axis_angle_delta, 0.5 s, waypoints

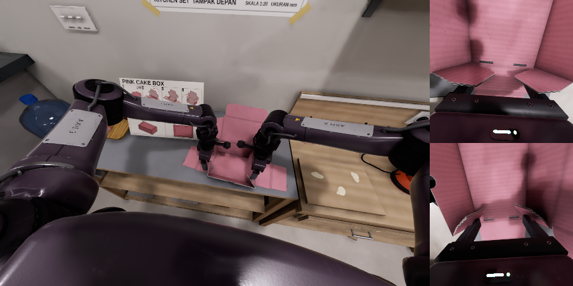R 456 -98 47, 2 0 -100, 100 -5 2, 95. L 468 127 15, 0 0 -100, -100 5 0, 99. Base. Head 13 54. Camera 125 16 656, 57 13 -81, 22 -98 0

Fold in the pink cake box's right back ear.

right position: 0.0 1.6 -1.8; rotation: 0.64 0.73 0.25 0.2; gripper: 10.9
left position: -0.2 0.0 -0.8; gripper: 10.0
base: 0.0 0.0 0.0
head: -0.2 0.0
